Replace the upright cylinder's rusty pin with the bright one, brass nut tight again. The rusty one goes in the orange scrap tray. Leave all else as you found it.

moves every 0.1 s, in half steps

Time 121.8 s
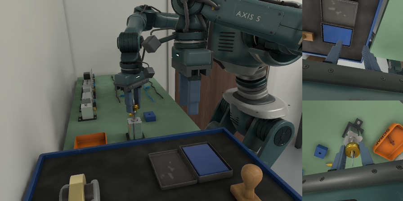C522 R478582429499600501442500418030e488513501 L514555366500600493483507598048e582521344

R500500500499618502500
R500500500498600500500
R500500500498556500500
hold
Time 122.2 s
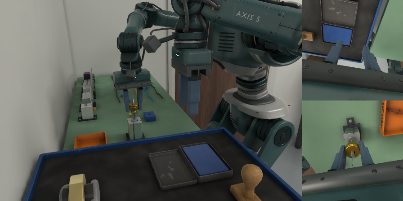C522 R478582429499600501404500472030e489510500 L514555366500600493483507598048e582521344

hold
R500500500499502502510
R500500500499502502509
hold
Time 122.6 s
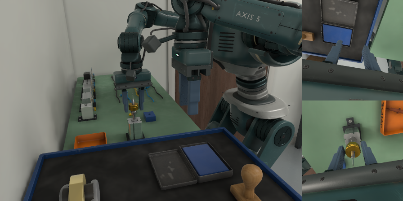C522 R478582429498600501404499473039e489510500 L514555366500600493483507598048e582521344

R500500500500498500500
R500500500500496500500
R500500498500462500500
R500500500500418500500
